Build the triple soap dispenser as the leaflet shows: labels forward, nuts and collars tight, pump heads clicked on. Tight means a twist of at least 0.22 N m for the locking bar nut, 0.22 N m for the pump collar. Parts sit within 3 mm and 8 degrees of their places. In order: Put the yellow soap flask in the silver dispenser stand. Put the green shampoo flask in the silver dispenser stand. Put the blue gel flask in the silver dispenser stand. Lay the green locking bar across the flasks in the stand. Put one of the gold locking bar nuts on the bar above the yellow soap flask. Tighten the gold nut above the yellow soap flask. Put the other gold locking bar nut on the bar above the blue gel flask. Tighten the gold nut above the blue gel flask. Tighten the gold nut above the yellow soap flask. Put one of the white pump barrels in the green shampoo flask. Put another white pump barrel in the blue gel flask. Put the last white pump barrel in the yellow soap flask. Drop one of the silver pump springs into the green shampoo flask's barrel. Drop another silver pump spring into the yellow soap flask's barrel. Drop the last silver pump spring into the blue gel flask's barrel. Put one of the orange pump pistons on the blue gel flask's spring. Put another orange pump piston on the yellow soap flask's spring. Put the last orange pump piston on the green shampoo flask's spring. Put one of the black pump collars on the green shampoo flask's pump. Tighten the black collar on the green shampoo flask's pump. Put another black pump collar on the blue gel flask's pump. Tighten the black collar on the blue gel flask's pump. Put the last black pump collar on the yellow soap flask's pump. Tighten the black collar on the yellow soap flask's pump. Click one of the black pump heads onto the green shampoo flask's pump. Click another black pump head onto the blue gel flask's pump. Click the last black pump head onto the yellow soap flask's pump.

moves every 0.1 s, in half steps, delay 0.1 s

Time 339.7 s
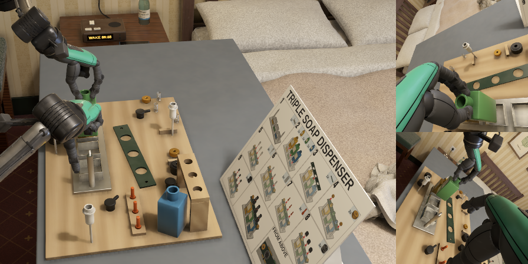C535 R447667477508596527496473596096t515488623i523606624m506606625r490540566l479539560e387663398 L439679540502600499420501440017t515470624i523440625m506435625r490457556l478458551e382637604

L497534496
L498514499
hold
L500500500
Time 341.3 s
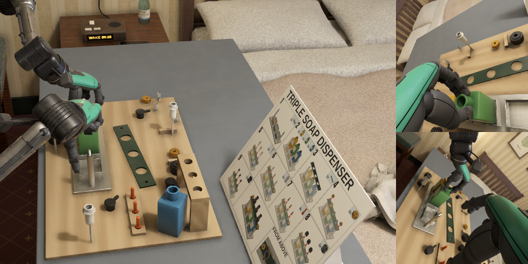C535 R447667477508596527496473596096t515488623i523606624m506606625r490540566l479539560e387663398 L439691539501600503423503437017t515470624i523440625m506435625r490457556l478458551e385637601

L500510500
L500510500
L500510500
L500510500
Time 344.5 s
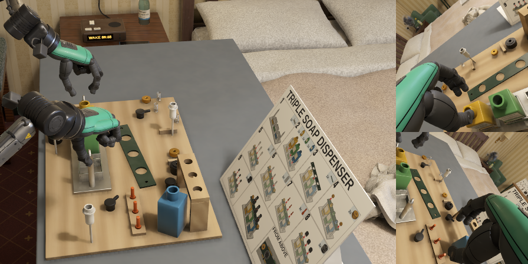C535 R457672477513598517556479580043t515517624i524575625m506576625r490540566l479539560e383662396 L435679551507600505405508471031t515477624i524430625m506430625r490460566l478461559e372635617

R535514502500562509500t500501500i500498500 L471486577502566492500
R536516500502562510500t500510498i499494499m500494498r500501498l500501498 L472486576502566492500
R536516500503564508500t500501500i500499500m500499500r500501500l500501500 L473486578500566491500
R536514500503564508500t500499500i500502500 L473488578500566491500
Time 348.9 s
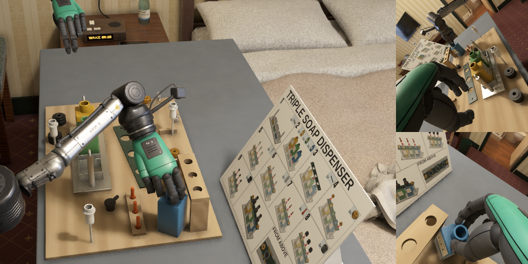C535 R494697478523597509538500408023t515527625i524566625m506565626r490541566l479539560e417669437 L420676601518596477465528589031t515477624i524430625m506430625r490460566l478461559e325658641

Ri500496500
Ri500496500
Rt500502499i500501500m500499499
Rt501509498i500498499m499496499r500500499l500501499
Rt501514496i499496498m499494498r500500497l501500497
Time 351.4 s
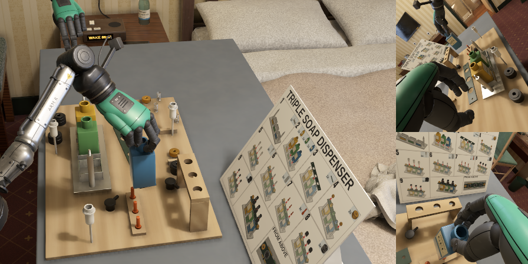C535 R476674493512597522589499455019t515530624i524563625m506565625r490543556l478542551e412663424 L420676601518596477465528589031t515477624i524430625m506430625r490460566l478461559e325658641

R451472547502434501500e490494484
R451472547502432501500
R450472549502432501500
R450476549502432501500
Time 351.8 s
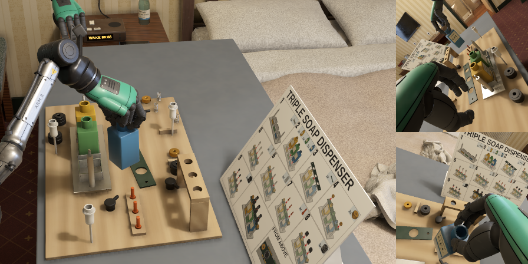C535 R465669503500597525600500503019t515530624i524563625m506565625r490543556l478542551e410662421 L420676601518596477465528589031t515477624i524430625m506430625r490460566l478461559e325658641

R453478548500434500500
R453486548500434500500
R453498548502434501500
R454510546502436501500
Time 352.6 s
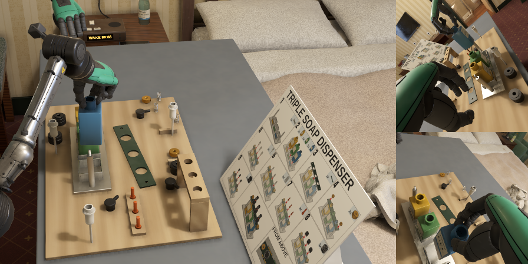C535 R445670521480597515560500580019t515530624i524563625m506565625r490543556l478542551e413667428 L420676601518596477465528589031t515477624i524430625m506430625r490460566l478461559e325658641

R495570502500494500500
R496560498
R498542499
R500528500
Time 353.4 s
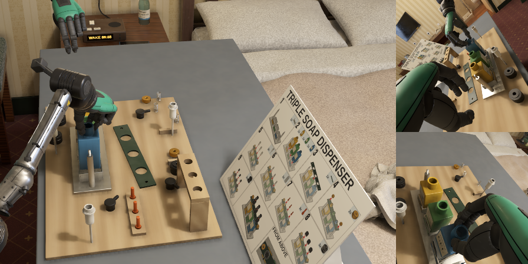C535 R443688523479597513554500584019t515530624i524563625m506565625r490543556l478542551e410676425 L420676601518596477465528589031t515477624i524430625m506430625r490460566l478461559e325658641

R500500500
R498504499499500497500
R498506499498500495500
R498508499
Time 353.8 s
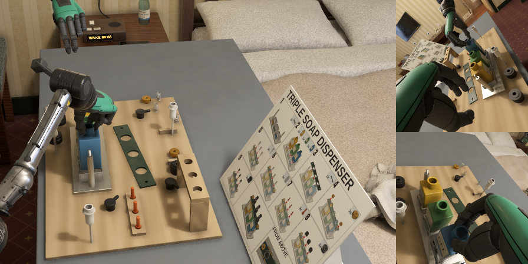C535 R443688523479597513554500584019t514529624i523562625m506565625r490543556l478542551e410676425 L420676601518596477465528589031t515477624i524430625m506430625r490460566l478461559e325658641

R498510499
R498512499
R500498500
hold
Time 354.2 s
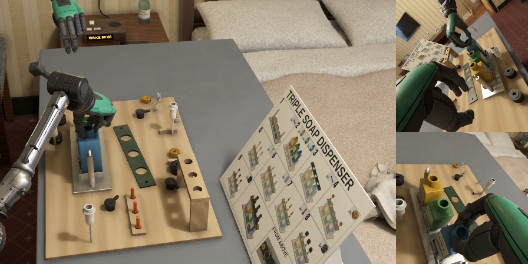C535 R443690522481597513554499584019t514529624i523562625m506564625r490543556l478542551e410677424 L419676601518596477465528589031t515477624i524430625m506430625r490460566l478461559e325658641

hold
hold
hold
hold
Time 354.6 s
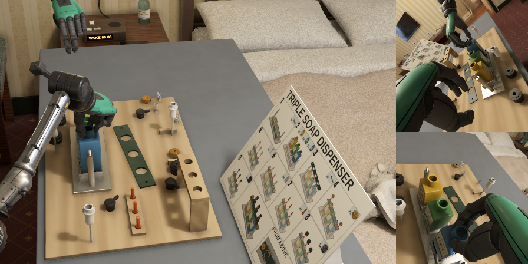C535 R443690523481597512554500584019t514529624i523562625m506565625r490543556l478542551e410677424 L420676601518596477465528589031t515477624i524430625m506430625r490460566l478461559e325658641

R500492500
R500488500
R498490499
R498494499
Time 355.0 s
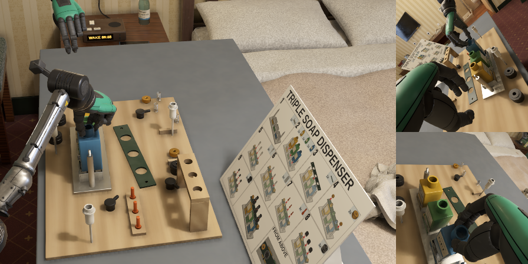C535 R443688522481597513554500584019t514529624i523562625m506565625r490543556l478542551e410676425 L420676601518596477465528589031t515477624i524430625m506430625r490460566l478461559e325658641

hold
hold
R500500500
R500504500497502501500
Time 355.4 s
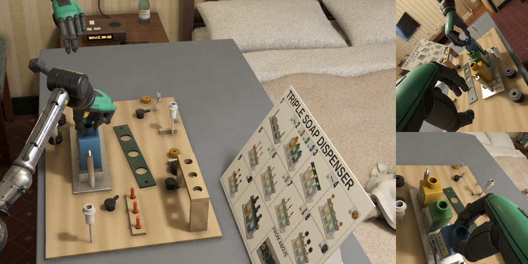C535 R443688522481597513554500584019t514529624i523562625m506565625r490543556l478542551e410676425 L420676601518596477465528589031t515477624i524430625m506430625r490460566l478461559e325658641

R500508500
R500510500497502501500
R498510499
R498510499
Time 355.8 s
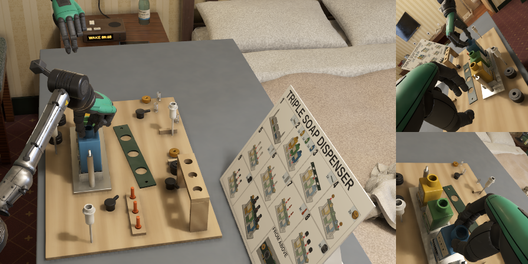C535 R443690522481597511555501584019t514529624i523562625m506565625r490543556l478542551e410676425 L420676601518596477465528589031t515477624i524430625m506430625r490460566l478461559e325658641

R500510500t502516495
R500510500
R500510500
R500510500
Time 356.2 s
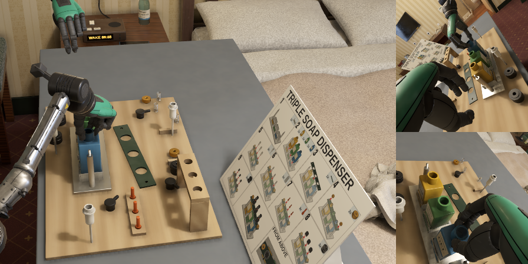C535 R443692522481597511555502584019t514529624i523562625m506565625r490543556l478542551e410677425 L420676601518596477465528589031t515477624i524430625m506430625r490460566l478461559e325658641

R498510499
R498508499
R500508500
R500510500
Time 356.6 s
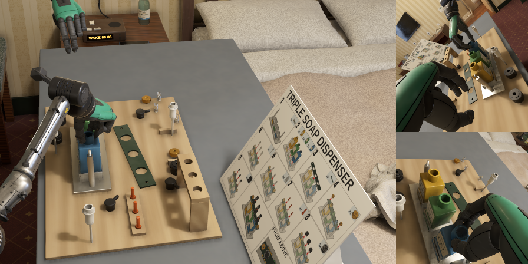C535 R443694522481597511555501584019t514529624i523562625m506565625r490543556l478542551e409678424 L420676601518596477465528589031t515477624i524430625m506430625r490460566l478461559e325658641

R500510500
hold
R500498500
hold
R500500500
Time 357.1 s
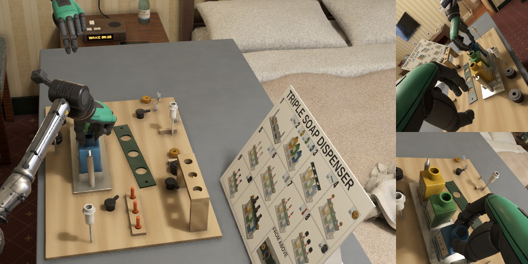C535 R443695522481597511555501584019t514529624i523562625m506565625r490543556l478542551e409679424 L419676601518596477465528589031t515477624i524430625m506430625r490460566l478461559e325658641

hold
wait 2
Rt502515496
Rt501507498i500496499m500496499
Rt499500500i500501500m500501500
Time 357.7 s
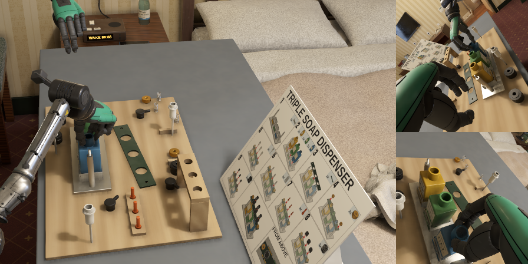C535 R443695522481597511555501584019t514529624i523562625m506565625r490543556l478542551e409679424 L420676601518596477465528589031t515477624i524430625m506430625r490460566l478461559e325658641

Rt500499500
Rt500499500i500502500m500502500
Rt500498500i500502500m500502500
Rt500497500i500503500m500503500
Rt500497500i500503500m500503500
Ri500504500r500499502l500499501
Rr500498504l501498503
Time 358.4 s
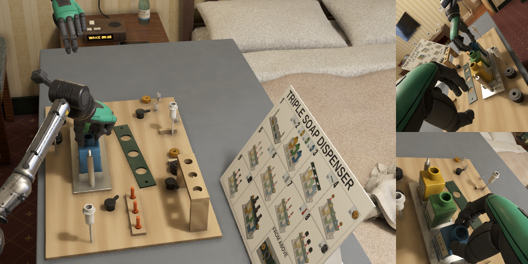C535 R443695522481597511555502584028t514525624i523566625m506569625r490543556l478542551e409679424 L420676601518596477465528589031t515477624i524430625m506430625r490460566l478461559e325658641

Rt501499500i500502500r501497505l501498506
Rr500499506l501499504
hold
Rr500500504l500500502
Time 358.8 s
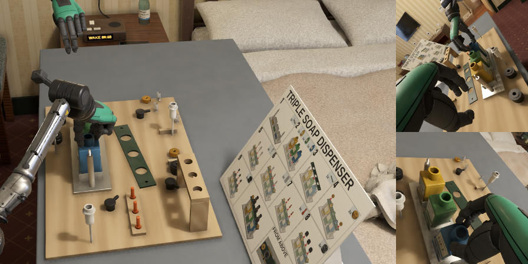C535 R443695522481597511555501584031t515523624i523569625m506570625r490540562l479539556e409679424 L420676601518596477465528589031t515477624i524430625m506430625r490460566l478461559e325658641

Rr500500502l500499502
Ri500501500r500500502l500500502
R500492500l500500502
R500480500
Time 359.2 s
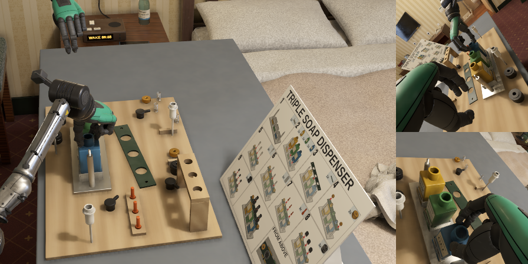C535 R443695522481597511555502584032t515523624i523570625m506570625r490540565l478539559e409679424 L420676601518596477465528589031t515477624i524430625m506430625r490460566l478461559e325658641

R500470500
R498470499
R498478499
R500490500
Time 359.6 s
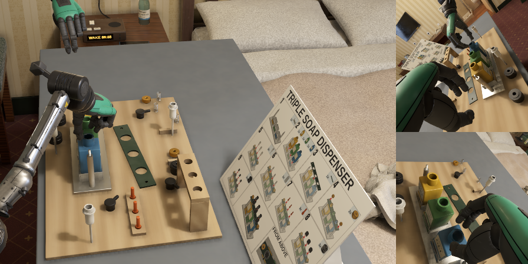C535 R443690522481597511555501584032t515523624i523570625m506570625r490541566l478539560e410677425 L420676601518596477465528589031t515477624i524430625m506430625r490460566l478461559e325658641

R500496500
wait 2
Rt500499501i500502501m500499500
Rt500491502i499512503m500490494
Rt500478501i496524501m499476475
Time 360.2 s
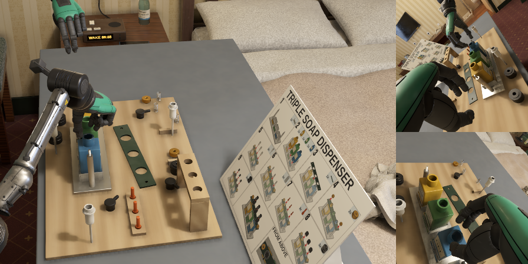C535 R443689522481597511555501584032t515523625i523571625m506570625r490541566l478539560e410676425 L420676601518596477465528589031t515477624i524430625m506430625r490460566l478461559e325658641

Rt500470499i495529498m500477461
Rt500474497i494522496m500489462
Ri495511497m501497476
hold
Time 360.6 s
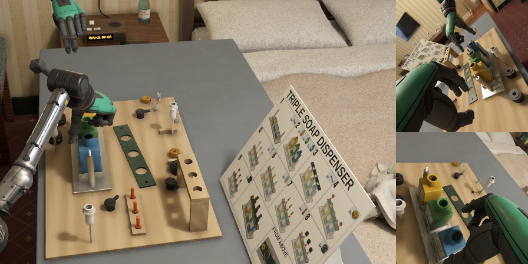C535 R443689522481597511555501584065t515493625i518602625m505544585r490541566l478539560e410676425 L420676601518596477465528589031t515477624i524430625m506430625r490460566l478461559e325658641

Rm501499496
Rt500503501m500500498
R504502502500496500500t500510502i500495502
R511508505499488497500t500515501i500489502
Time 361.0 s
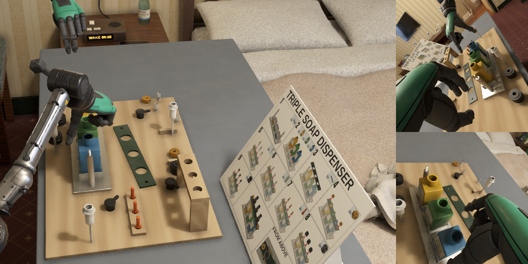C535 R443689522481597511555501584071t515488623i515606624m506544575r490541566l478539560e410676425 L420676601518596477465528589031t515477624i524430625m506430625r490460566l478461559e325658641

R522518514498476495500t500512499i500489501
R535526520497464492500t500509495i500488496
R547540526497452489500t500509489i500490491
R556552531497444485500t501511484i500488484
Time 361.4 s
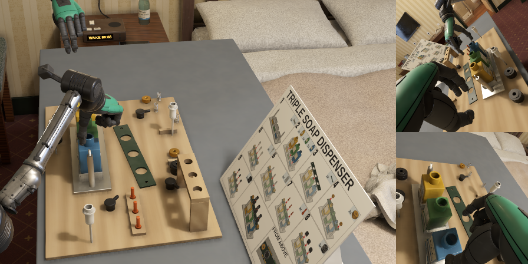C535 R448693525482598507540501592048t515505623i515591625m506544574r490541566l478539560e413678430 L419676601518596477465528589031t515477624i524430625m506430625r490460566l478461559e325658641

R561564534499440484500t501508495i500496498
R561572534502438483500t500505499i501493496m500500498r500500498l501500498
R557572529502440483500t500501496i501498494m501500500r500499500l501500500
R550564526501448485500t499501498i500498498m501500500r500499500
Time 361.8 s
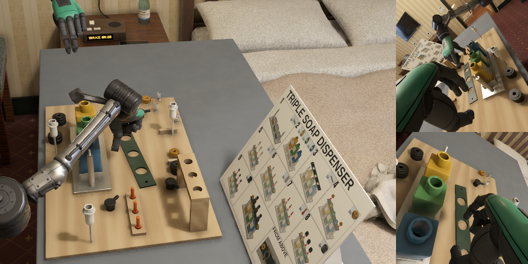C535 R460706531491600500498500600031t516516613i515580616m506544574r490541565l478539559e417680446 L420676601518596477465528589031t515477624i524430625m506430625r490460566l478461559e325658641

R539548520504460488500t500505498i500496500m500500497r500500498l500500498
R525534513502474492500t500498500i500501500m499500501r500500501l500500501
R513518505501486494500t500501500i500498497m499500500r500501500l500500499
R506506501t500503500i501495497m500500498r500501498l500501498
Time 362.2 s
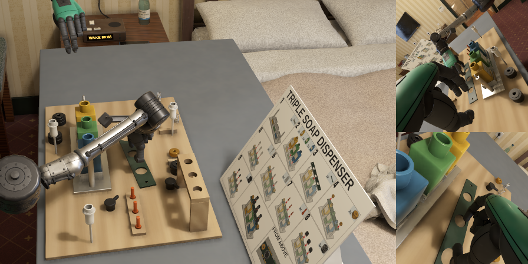C535 R469717536498600500468500595026t516519610i516576612m506544572r490540564l479539558e418680461 L420676602518596477465528589031t515477624i524430625m506430625r490460566l478461559e325658641

Rt500498500i500502500m500500501r500500501l500500501
Rt500501498i500499498m501500500r500499500l501500500
R500498500500500500500t500496497i499505498m500500503r500500502l500500502
R500504500i500503498l500500501
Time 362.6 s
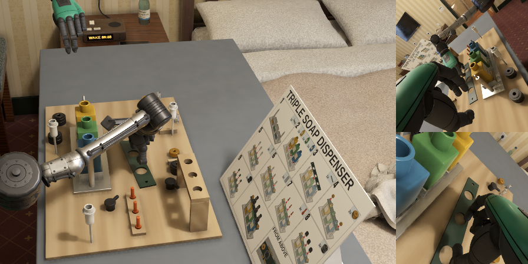C535 R470718536500600500466500594027t515518609i516576609m506544573r490540565l479539559e418680462 L420676601518596477465528589031t515477624i524430625m506430625r490460566l478461559e325658641

R500514500m500500501
R500524500
R500532500
R498528499
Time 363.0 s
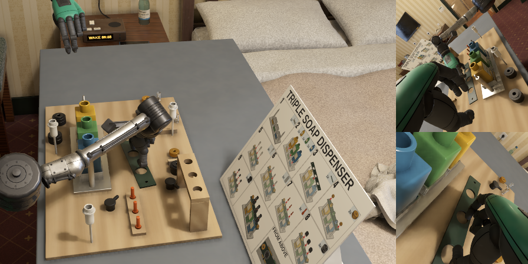C535 R470721536500600500466500594031t515515607i516579608m506544574r490540566l479539560e418681463 L420676601518596477465528589031t515477624i524430625m506430625r490460566l478461559e325658641

R498518499
R500508500
hold
hold
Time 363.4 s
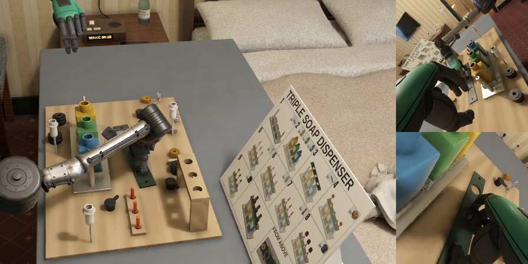C535 R470725536500600500466500594031t515515607i516579608m506544574r490540566l479539560e418683463 L420676601518596477465528589031t515477624i524430625m506430625r490460566l478461559e325658641

Rt501503499i500496500
Rt501505499i500495500
Ri501495500
Rt501504500i500501500
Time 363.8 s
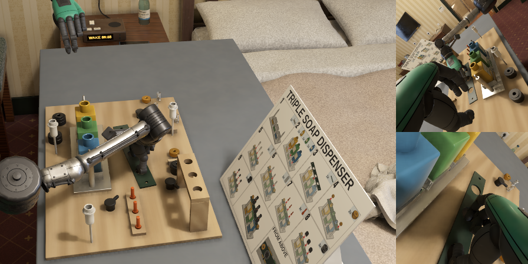C535 R470725536500600500466500594026t516519606i516575608m506544574r490540566l479539560e418683463 L420676601518596477465528589031t515477624i524430625m506430625r490460566l478461559e325658641

Rt500499500i500499500
Rt500501500i500497499m500500499r500500499l500500499
Rt500502500i501495499m500500497r500500497l500500497
Rt500503499
Rt500504499i501495499m500500497r500500497l501501497
Rt500505499i501494499m500500497r500500497l501501498
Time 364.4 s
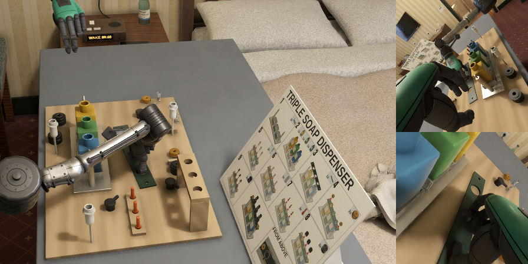C535 R470725536500600500466500594025t517519607i517574607m506544572r490540563l478539557e418683463 L420676601518596477465528589031t515477624i524430625m506430625r490460566l478461559e325658641

Rt500506499m500500497l501501498
Ri501493498m500500497r500500497l500500498
hold
Rm500500497r500501497l500500498
R505500496
